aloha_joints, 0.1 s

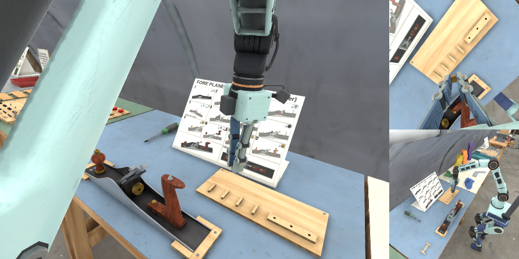R joints -7 31 8 89 -4 60 -130, 554 116 149, 0 1 -100, -56 -83 -1, 14. Torso joints 308. Base. Camera 136 -51 423, 75 53 -41, 59 -81 4
[-0.114, 0.546, 0.142, 1.551, -0.078, 1.047, -2.267, 0.10, 0.308, 0.000, 0.000, 0.000]

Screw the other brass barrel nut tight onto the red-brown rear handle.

[-0.188, 0.461, 0.151, 1.633, -0.074, 1.055, -2.134, 0.00, 0.308, 0.000, 0.000, 0.000]
